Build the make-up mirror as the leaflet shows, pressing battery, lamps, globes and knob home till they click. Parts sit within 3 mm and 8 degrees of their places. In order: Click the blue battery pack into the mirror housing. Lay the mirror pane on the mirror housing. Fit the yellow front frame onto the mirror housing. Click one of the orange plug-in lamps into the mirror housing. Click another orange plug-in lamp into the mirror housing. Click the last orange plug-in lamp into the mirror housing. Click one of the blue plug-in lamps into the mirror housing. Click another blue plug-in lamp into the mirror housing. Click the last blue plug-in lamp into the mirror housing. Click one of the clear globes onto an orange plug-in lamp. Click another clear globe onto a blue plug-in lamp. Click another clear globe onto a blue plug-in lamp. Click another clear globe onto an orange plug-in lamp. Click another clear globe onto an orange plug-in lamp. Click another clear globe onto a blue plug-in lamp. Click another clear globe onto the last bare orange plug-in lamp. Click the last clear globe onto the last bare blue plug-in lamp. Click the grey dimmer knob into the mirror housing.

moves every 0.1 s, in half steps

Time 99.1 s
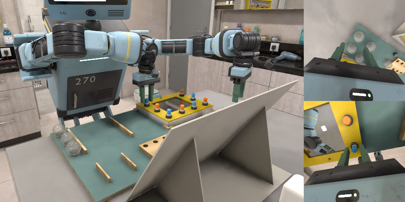C521 R495586475500600499420499440032e437517427 L583575453499600500440499420057e562535525

hold
R500498500
hold
hold
hold
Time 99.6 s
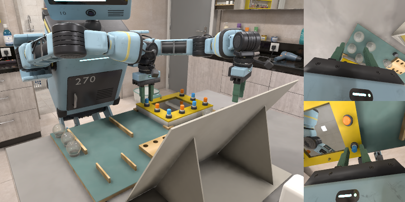C521 R495586475500600499420499440032e437517427 L583575453499600500440499420057e562535525

R500482500500500500525 L501508491
R498462496 L504518483
R488446481 L505526476
R475440465 L504530472
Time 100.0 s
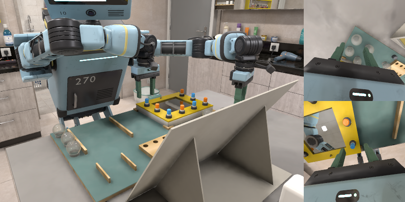C521 R493577473500600498420499440057e435514426 L584579449499600500440499420057e561537522

R458454439500498500500 L501532480
R444474421e426484446 L499528492
R439488413e417490443 L500518500
R438492411 L501508502
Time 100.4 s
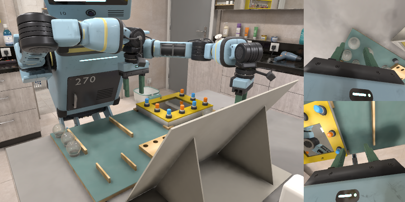C521 R481572456500600499420499440057e420510415 L584584447499600500440499420057e560539519

R438496411
R436500412500498500500 L500502500
R436504412e409512461
R438504411e410510470
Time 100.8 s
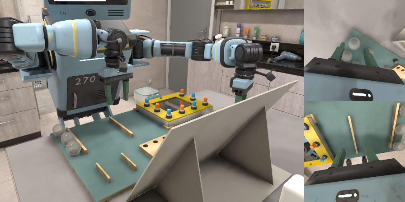C521 R467572437501600499421500439057e400513405 L584584447499600500440499420057e560539520

R438506411501498502500e412516475
R436508412e414520481
R436510412e417520486
R439512413e418522490
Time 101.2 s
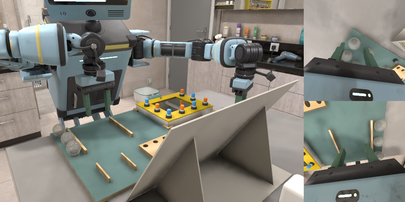C521 R454573417501600500422500438057e381517401 L584584447499600500440499420057e561539520

R439516413e422522495
R439520414500498500500
R448524426
R459528441
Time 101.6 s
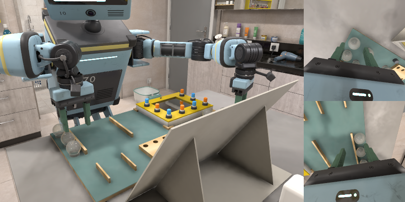C521 R442578400501600500422501437057e365523400 L584584447499600500440499420057e561539520

R475530465
R489530483
R496522495
R499510498
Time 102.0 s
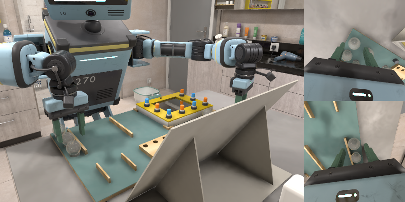C521 R439583397501600500422501437057e362526400 L584584447499600500440499420057e561539520

hold
hold
hold
L500512500
L500522500e501502502
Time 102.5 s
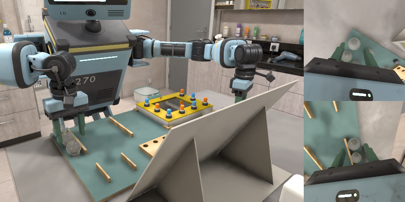C521 R439583397501600500422501437057e362526400 L584586447499600500440499420057e561540520

L500532500
L500534500
R500502500 L500534500
L500526500
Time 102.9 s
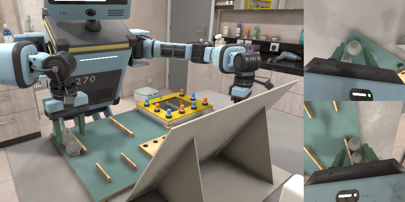C521 R439583397501600500422501437057e362526400 L584593447499600500440499420057e561542520

L500516500
hold
hold
hold
L500500500501500497474
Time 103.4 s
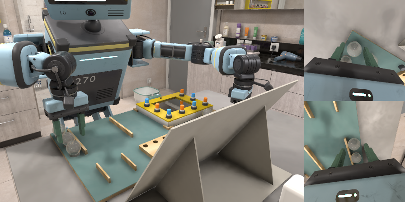C521 R439583397501600500422501437057e362526400 L584594447500600500440499420057e561543520

hold
L500498500500500500500
hold
L500500500
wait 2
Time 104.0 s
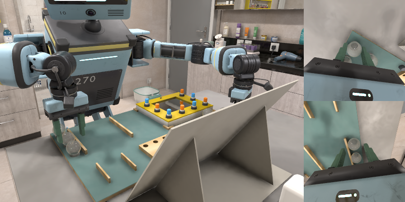C521 R439583397501600500422501437057e362526400 L584594447500600500440500420042e561543520

hold
L500484500
L499466503
L490444513
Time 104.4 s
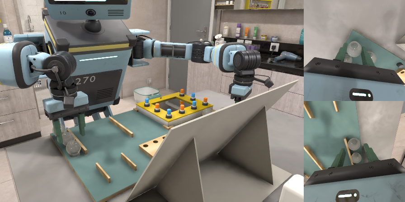C521 R439583397501600500422501437057e362526400 L584589448500600500440500420042e561542520

L476432527
L462432544
L449444560e517480564
L442458569e516482571
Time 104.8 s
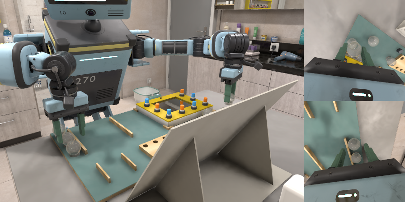C521 R439583397501600500422501437057e362526400 L575576458501600499440500420042e564537531

L439466572e512486573
L438478570
L441488567
L452500556
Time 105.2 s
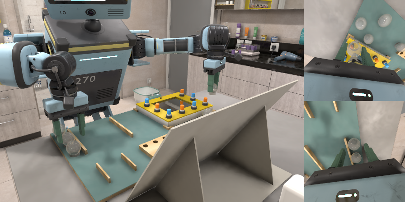C521 R439583397501600500422501437057e362526400 L562572473501600499440500420042e566535546

L465508540
L480518521
L492526507
L499520503
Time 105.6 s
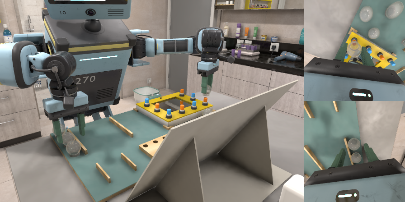C521 R439583397501600500422501437057e362526400 L559576477500600500440500420042e566537551

L500510500
hold
hold
hold
L502510499499500498500
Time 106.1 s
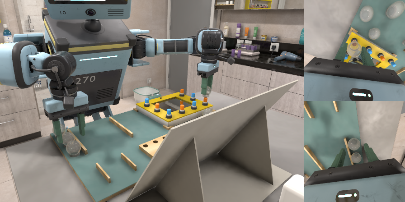C521 R439583397501600500422501437057e362526400 L559576477500600500440500420042e566538552

L503520501
L503528501
L502530499
L500528500
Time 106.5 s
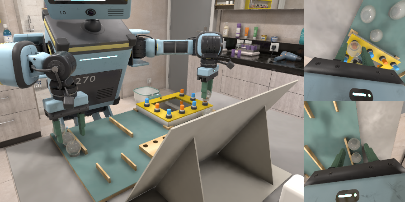C521 R439583397501600500422501437057e362526400 L559582477501600500440500420042e566540552

L500524500
L500520500
L500518500
L500518500
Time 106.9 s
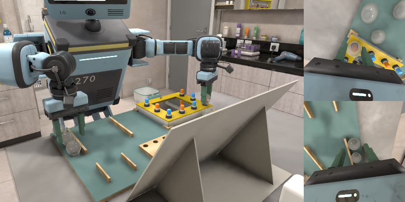C521 R439583397501600500422501437057e362526400 L559586477501600500440500420042e566541553

hold
hold
L502502499500500500515
L502500499
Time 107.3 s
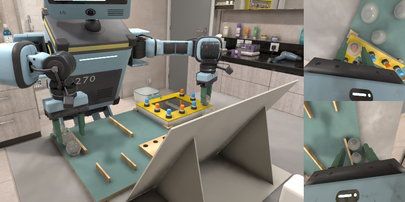C521 R439583397501600500422501437057e362526400 L559586477501600500440500420046e566541553

hold
hold
hold
hold
L502486499
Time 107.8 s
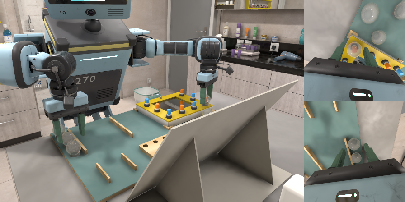C521 R439583397501600500422501437057e362526400 L559586477501600500440500420057e566541553

L502470499
L501448497e501478491
L506436493500502500500e500474485
L524444473500512500500e499476466
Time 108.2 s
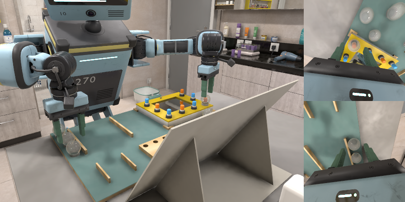C521 R439584397501600500422501437057e362527400 L560577476501600500440500420057e566538551

L542468450501522502500
L553504440501526502500
L553530440500526500500
L543538452500522500500
